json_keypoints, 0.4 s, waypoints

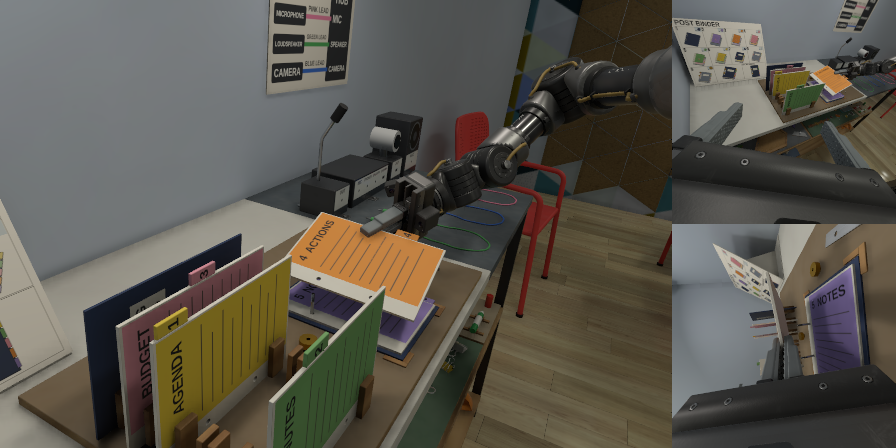R 502 -278 116, 63 74 -26, -2 -31 -95, 4. L 356 377 308, 62 -70 -37, -77 -64 -7, 110. Base. Camera 448 435 419, 14 -91 -38, -98 -19 9
{"right": {"points": [426.7, -366.7, 146.7, 502.1, -274.6, 127.3, 501.6, -281.9, 104.9]}, "left": {"points": [282.6, 460.8, 351.8, 306.7, 335.5, 303.6, 406.2, 418.7, 312.1]}, "base": [0.0, 0.0, 0.000]}

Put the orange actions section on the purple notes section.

{"right": {"points": [421.8, -363.8, 122.7, 503.1, -277.0, 104.3, 501.5, -281.8, 85.0]}, "left": {"points": [282.7, 461.1, 351.6, 306.8, 335.7, 303.5, 406.3, 418.9, 312.0]}}
